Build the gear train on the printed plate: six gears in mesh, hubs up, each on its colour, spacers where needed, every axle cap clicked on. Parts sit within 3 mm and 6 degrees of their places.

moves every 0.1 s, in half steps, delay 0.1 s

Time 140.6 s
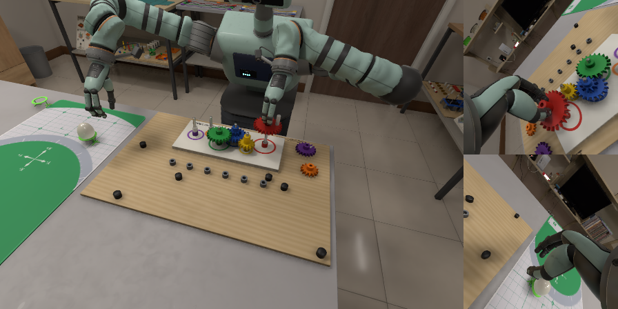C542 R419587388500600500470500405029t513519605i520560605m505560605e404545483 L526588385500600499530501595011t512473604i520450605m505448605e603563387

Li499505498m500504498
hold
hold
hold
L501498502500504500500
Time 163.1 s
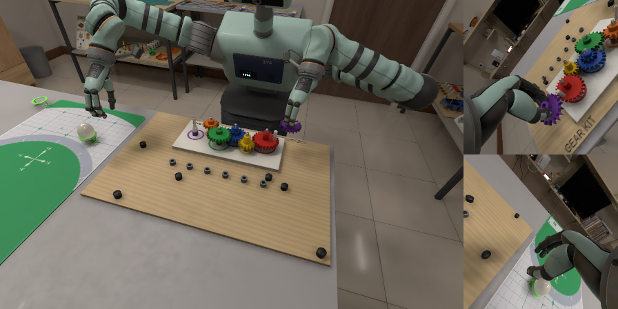C542 R419587388500600500470500405029t513519605i520560605m505560605e404545483 L539589387501600501542498591011t513473604i520450605m505449605e618569392

L399474519499494502500
L398480515499494502500e386476479
L398484515499492502500e386484488
L396488516499492502500
L397492518499494502500
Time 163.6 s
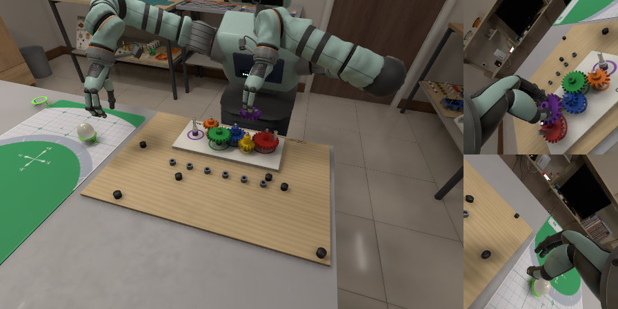C542 R419587389500600500470500405029t513519605i520560605m505560605e404545483 L511584392501600501535499594011t513473604i520450605m506449605e587556386

L397498518499494504500e397502511
L399504517501494504500e398516515
L406510515e406524519
L416520512499498504500e420532519
L440522509499498504500e446534514
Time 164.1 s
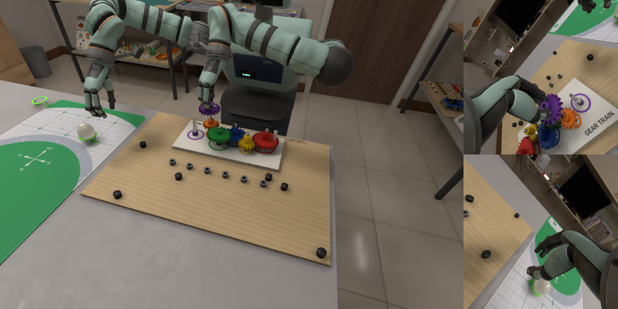C542 R419587389500600500470500405029t513519605i520560605m505560605e404545483 L483585396502600501529499596011t513473604i520450605m506449605e558554391

L473522506
L493514504
Lt502489497i499504499
Lt502491498i500503499m499505498
L502498501
